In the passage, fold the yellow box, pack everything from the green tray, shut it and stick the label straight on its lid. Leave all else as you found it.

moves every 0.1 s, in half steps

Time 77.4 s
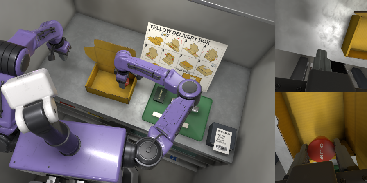C565 R492774390500600500531500595055e559702341 L418746409500600502595500470000e414642340

R501590502e486548504
R501594502
R502578499
R500554500503500501511
R499530498
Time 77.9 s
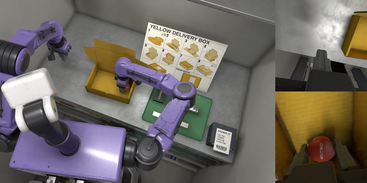C565 R492790390500600500530500595066e556710342 L418746409500600501595500470000e414642340

hold
R500506500500500500500
hold
hold
hold
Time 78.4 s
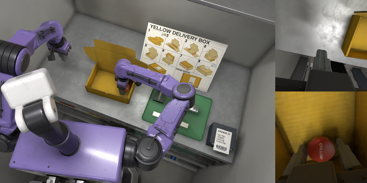C565 R492792390500600500530500595066e556710342 L418746409500600501595500470000e414642340

hold
R500460500500504500500
R500424500500512500500e515464495
R502406499500524500500
R503410497500534500500
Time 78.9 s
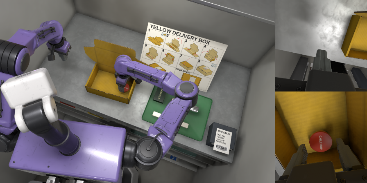C565 R493782390500600500537500593066e558706342 L418746409500600501595500470000e414642340

R508422494500542500500
R516430492500546500500
R531442486500548500500e531462477
R544454480498548501503e539468469
R555468472498548501500e544478462
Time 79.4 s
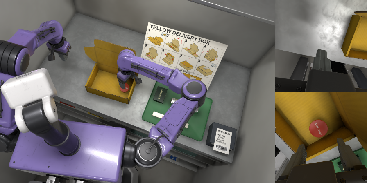C565 R497769388500600501564500577069e563697339 L418747409500600501595500470000e413642340

R562480472497548499500e545484459
R565490470499548498500
R565496470499548498500
R567498469500548500500
R567498469500548500500
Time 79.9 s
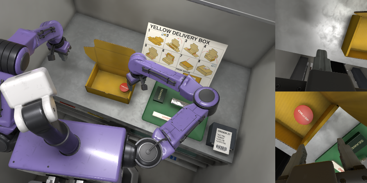C565 R510767382500600500586500552069e572694330 L418747409500600501595500470000e414641341

R569498473500550500500e544500442
R571500476498550501500
R572502484498548501500
R571506492500548500500
R572510500499548498500
